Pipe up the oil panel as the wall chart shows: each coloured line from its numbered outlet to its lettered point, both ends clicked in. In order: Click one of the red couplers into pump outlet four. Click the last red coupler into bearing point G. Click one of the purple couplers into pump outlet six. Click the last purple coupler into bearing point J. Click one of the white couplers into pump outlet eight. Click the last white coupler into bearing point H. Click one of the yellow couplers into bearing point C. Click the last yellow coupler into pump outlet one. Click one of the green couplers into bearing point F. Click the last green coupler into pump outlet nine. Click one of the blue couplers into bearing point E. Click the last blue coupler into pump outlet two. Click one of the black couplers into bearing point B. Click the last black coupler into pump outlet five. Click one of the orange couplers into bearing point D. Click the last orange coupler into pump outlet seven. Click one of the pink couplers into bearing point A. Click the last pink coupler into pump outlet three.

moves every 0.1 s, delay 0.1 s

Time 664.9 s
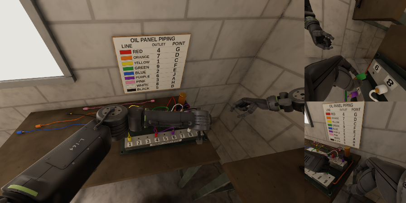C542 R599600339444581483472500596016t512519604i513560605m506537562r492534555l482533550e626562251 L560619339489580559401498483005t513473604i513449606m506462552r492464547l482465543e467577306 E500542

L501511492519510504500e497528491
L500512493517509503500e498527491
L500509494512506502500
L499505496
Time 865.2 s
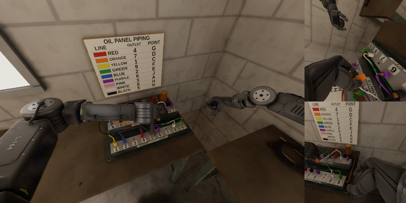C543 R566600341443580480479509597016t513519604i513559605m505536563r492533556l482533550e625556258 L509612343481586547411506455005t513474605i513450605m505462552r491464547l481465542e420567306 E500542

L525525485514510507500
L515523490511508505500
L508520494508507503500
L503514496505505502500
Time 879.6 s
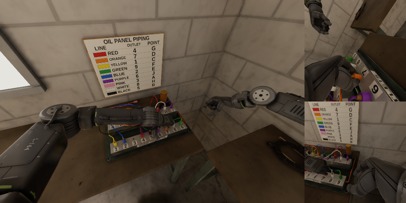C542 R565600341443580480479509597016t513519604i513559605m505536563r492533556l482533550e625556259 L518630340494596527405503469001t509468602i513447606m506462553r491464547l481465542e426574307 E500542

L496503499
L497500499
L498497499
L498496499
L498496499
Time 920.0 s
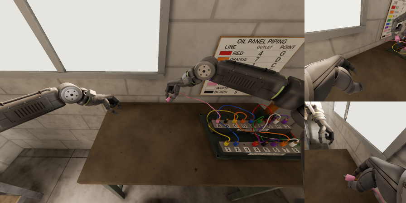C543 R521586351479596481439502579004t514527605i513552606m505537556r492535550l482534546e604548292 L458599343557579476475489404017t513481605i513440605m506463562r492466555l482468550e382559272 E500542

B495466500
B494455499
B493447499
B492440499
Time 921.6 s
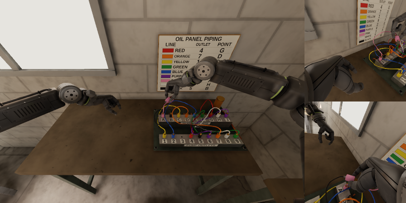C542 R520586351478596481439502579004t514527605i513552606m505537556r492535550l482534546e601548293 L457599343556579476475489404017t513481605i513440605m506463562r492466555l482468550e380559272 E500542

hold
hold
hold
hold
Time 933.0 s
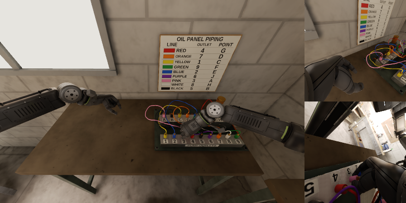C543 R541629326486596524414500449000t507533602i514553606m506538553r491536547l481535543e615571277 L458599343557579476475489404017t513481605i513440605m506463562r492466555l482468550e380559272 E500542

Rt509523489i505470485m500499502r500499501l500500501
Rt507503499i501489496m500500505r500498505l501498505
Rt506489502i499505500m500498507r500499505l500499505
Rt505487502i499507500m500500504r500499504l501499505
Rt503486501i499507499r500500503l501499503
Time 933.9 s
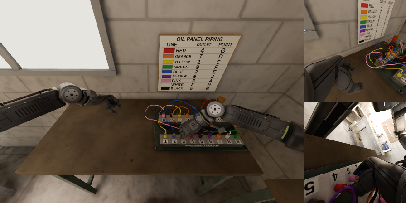C542 R541629327486596524414500450020t514515605i512561605m506536561r492534555l482532550e615571277 L458599343556579476475489404017t513481605i513440605m506463562r492466555l482468550e380559272 E500542

R503479495498503499500t499500500
R504465492497509499500t499501500
R504455489495515499500t499502500r500500499
R503453488492522499500t499502500r500501498
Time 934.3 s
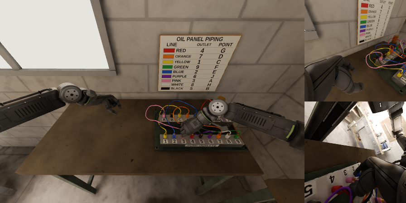C543 R542621325488597523411500455020t513515605i513560605m506537563r492533558l482532550e617567274 L458599343556579476475488404017t513481605i513440605m506463562r492466555l482468550e380559272 E500542

R502457488489527500500t500503500r500501497
R501465490487531501500r500500498
R501472492486534502500t500502500e509487485
R505476494486535503500e510487482
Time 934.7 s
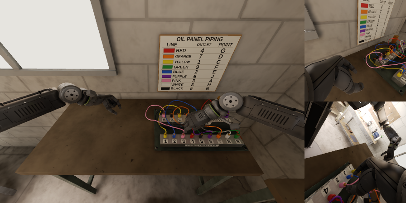C542 R543607321494599514401496485017t513518605i513560605m506537563r492534556l482532550e621562269 L458599344557579476475489404017t513481605i513440605m506463562r492466555l482468550e380559272 E500542

R512476495486535504500
R521473496486534504500
R531469498486534504500
R543465500485534504500
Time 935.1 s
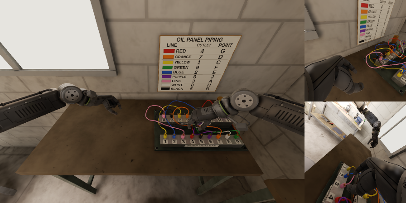C542 R548600320493600500404493526017t513519605i513560605m506537563r492534555l482532550e625558260 L458600343557579476475489404017t513481605i513440605m506463562r492466555l482468550e380559272 E500542

R552463502484534504500
R555467503484533505500
R553474503485532506500
R543490503488529506500
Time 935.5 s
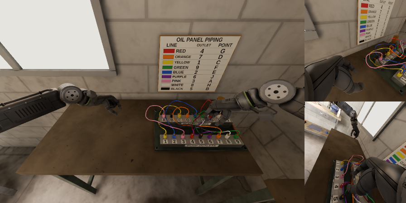C542 R564588320485598486421496562017t513519605i513560605m506537563r492534555l482532550e628556249 L458600344557579476475489404017t513481605i513440605m506463562r492466555l482468550e380559273 E500542

R530503502490525506500
R517508501494517504500
hold
R502502499
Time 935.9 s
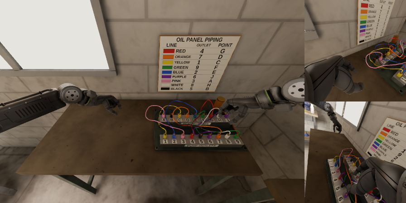C542 R573588321474595481441500581017t513519605i513560605m506537563r492534555l482532550e629556243 L458600344556579476475489404017t513481605i513440605m506463562r492466555l482468550e380559273 E500542

hold
hold
hold
hold
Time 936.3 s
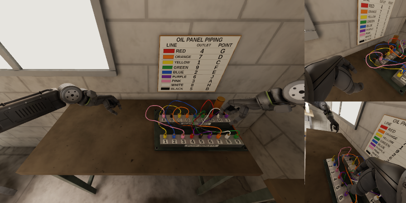C542 R574588321474595481442500581017t513519605i513560605m506537563r492534555l482532550e629556243 L458600344556579476475489404017t513481605i513440605m506463562r492466555l482468550e380559273 E500542

hold
hold
hold
hold
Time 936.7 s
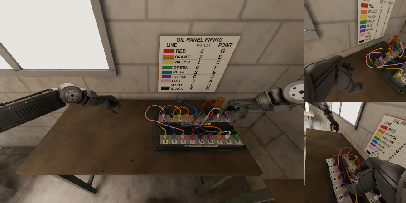C542 R574588321474595481442500581017t513519605i513560605m506537563r492534555l482532550e629556243 L458600344556579476475489404017t513481605i513440605m506463562r492466555l482468550e380559273 E500542

hold
hold
hold
hold
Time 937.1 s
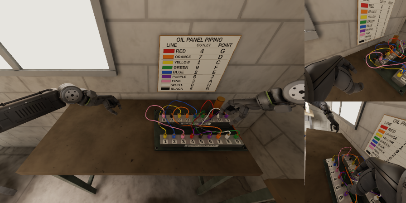C542 R574588321474595481442500581017t513519605i513560605m506537563r492534555l482532550e629556243 L458600344556579476475489404017t513481605i513440605m506463562r492466555l482468550e380559273 E500542

done
